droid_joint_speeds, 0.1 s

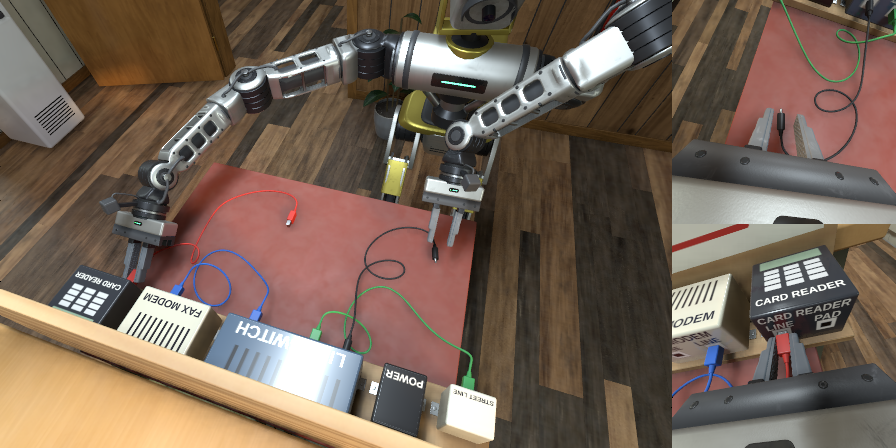R joints 85 55 -92 42 -64 30 -28, 685 -534 54, 84 2 -55, 1 -100 -1, 17. L joints 139 4 -132 127 -109 53 128, 416 42 58, 65 3 -76, 5 -100 0, 30. Torso joints 224. Base. Camera 867 -15 702, -53 -21 -82, -32 95 -4

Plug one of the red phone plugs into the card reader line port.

[-0.04, -0.15, 0.11, -0.28, 0.10, 0.09, -0.20, 1.00, 0.00, 0.00, 0.00, 0.00, 0.00, 0.00, 0.00, 0.73, 0.000, 0.000, 0.000, 0.00]
